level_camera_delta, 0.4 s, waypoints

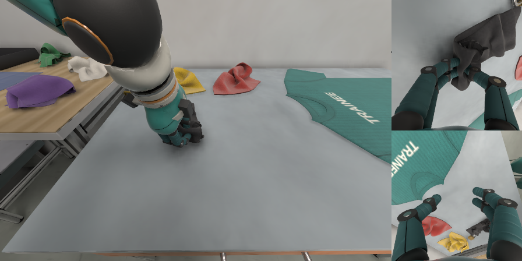R 345 44 237, -1 100 0, -53 -1 -85, 60, tips 0 -39 146, 12 38 147, -12 38 147. L -30 222 225, 15 92 36, 32 -39 86, 4, tips 0 20 145, 12 -1 146, -12 0 145. Base. Head -3 43. Camera 404, 0 68 73, 100 0 0

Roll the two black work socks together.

R500500500500500500501t500500500i500501500m500500500 L500497461495494502496t500474488i500520488m500517490 B500500500
